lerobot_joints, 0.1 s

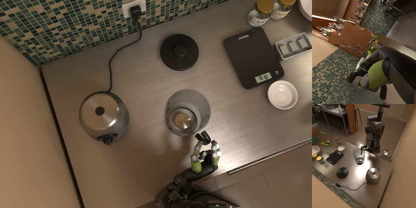R joints 137 -10 6 118 116 103 87, 338 -303 1071, 33 -91 25, -92 -37 -12, 27, tips 16 27 113, 25 69 114, 6 72 114, -12 46 64, -26 43 58. Torso joints 773. Camera 452 -149 2039, 9 -21 -97, -91 -41 1
{"j1.pos": 136.6, "j2.pos": -10.1, "j3.pos": 6.1, "j4.pos": 117.5, "j5.pos": 115.6, "j6.pos": 103.0, "j7.pos": 86.6, "grip.pos": 33, "thumb_x.pos": 16.0, "thumb_y.pos": 27.0, "thumb_z.pos": 112.6, "index_x.pos": 25.4, "index_y.pos": 68.6, "index_z.pos": 113.6, "middle_x.pos": 6.4, "middle_y.pos": 72.3, "middle_z.pos": 114.1, "ring_x.pos": -12.0, "ring_y.pos": 46.3, "ring_z.pos": 63.5, "little_x.pos": -25.7, "little_y.pos": 43.5, "little_z.pos": 58.0, "t1.pos": 773.4}

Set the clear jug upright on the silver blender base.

{"j1.pos": 135.9, "j2.pos": -8.9, "j3.pos": 3.3, "j4.pos": 116.6, "j5.pos": 113.1, "j6.pos": 101.5, "j7.pos": 85.5, "grip.pos": 32, "thumb_x.pos": 16.0, "thumb_y.pos": 27.6, "thumb_z.pos": 113.0, "index_x.pos": 25.7, "index_y.pos": 72.2, "index_z.pos": 113.5, "middle_x.pos": 6.4, "middle_y.pos": 72.4, "middle_z.pos": 114.0, "ring_x.pos": -12.0, "ring_y.pos": 46.3, "ring_z.pos": 63.4, "little_x.pos": -25.6, "little_y.pos": 43.5, "little_z.pos": 58.1, "t1.pos": 773.4}
